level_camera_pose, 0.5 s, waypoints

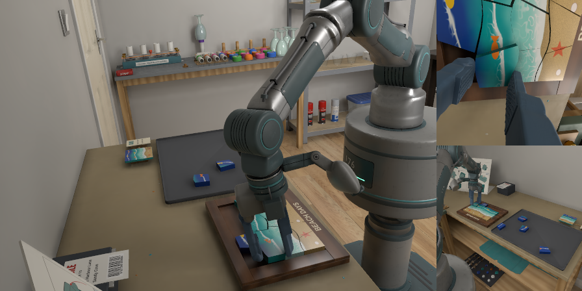R 90 470 569, 20 98 1, 98 -20 2, 43. Base. Camera 515, -3 40 92, 100 8 0
R522618392520598501598480502043 B500500500

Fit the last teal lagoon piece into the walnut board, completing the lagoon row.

R523619392520598501598480502053
